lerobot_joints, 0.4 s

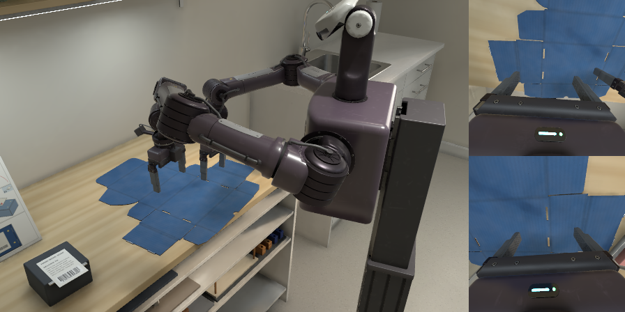R joints 88 48 -96 96 -79 0 145, 500 -218 55, 1 8 -100, -14 -99 -8, 110. L joints 107 6 -111 71 -75 25 144, 547 -1 138, -2 -6 -100, -19 -98 6, 110. Torso joints 736. Base. Camera -35 983 850, 31 -81 -49, -93 -36 1
{"right_j1.pos": 88.1, "right_j2.pos": 48.1, "right_j3.pos": -96.0, "right_j4.pos": 95.6, "right_j5.pos": -78.6, "right_j6.pos": 0.5, "right_j7.pos": 145.2, "right_grip.pos": 100, "left_j1.pos": 107.1, "left_j2.pos": 5.7, "left_j3.pos": -111.0, "left_j4.pos": 70.6, "left_j5.pos": -74.7, "left_j6.pos": 24.7, "left_j7.pos": 144.3, "left_grip.pos": 100, "t1.pos": 735.6, "forward.pos": 0.0, "left.pos": 0.0, "turn_left.pos": 0.0}

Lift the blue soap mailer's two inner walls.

{"right_j1.pos": 88.1, "right_j2.pos": 48.2, "right_j3.pos": -96.1, "right_j4.pos": 95.6, "right_j5.pos": -78.5, "right_j6.pos": 0.4, "right_j7.pos": 145.2, "right_grip.pos": 100, "left_j1.pos": 94.6, "left_j2.pos": 8.5, "left_j3.pos": -104.2, "left_j4.pos": 70.6, "left_j5.pos": -75.1, "left_j6.pos": 11.1, "left_j7.pos": 142.3, "left_grip.pos": 100, "t1.pos": 736.3, "forward.pos": 0.0, "left.pos": 0.1, "turn_left.pos": 0.0}
